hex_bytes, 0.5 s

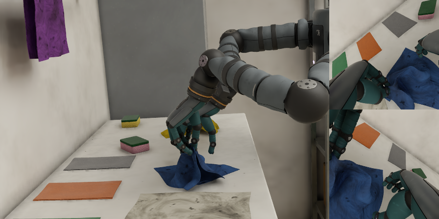R 62 351 1175, -3 100 -5, -98 -2 21, 63, tips 15 8 124, 21 87 125, 4 87 125, -13 84 122, -27 85 110. L 40 304 1041, 19 98 7, 96 -17 -20, 0, tips 15 -41 124, 21 -53 126, 4 -51 125, -13 -47 121, -28 -49 109. Camera 401, -2 19 98, 100 8 0

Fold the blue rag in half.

7FC80188080080080072480085F8017FF7CB8018007F08008007E78008057C77F9800800800800800800FEC800800800800800800800800800800800800800800800
